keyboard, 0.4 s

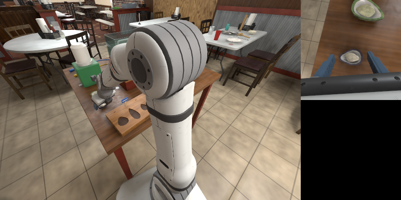R -277 466 474, -41 86 29, 58 1 82, 75. Base. Camera 498, 0 68 74, 100 0 0

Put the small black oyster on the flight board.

> a1 f5 w1 x19
